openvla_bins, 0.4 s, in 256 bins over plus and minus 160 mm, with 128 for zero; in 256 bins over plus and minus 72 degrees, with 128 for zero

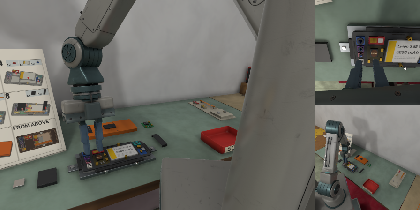R -158 104 482, 7 99 14, 83 -13 54, 19. Base. Camera 325, 5 -94 -34

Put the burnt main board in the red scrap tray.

135 133 134 127 137 129 45 128 128 128
